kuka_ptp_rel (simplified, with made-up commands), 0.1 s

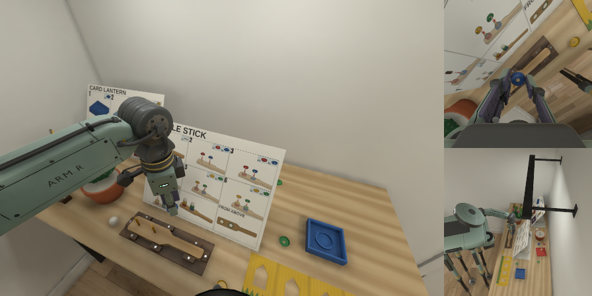R joints -97 108 66 132 -119 -95 28, 509 132 148, 0 0 -100, -93 -37 0, 29. Torso joints 603. Base. Camera 242 0 545, 78 0 -62, 0 -100 0

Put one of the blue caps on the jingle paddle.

PTP_REL {A1 -1.57, A2 -0.30, A3 0.95, A4 -0.18, A5 0.83, A6 0.40, A7 -1.49}
GRIP(19.8)
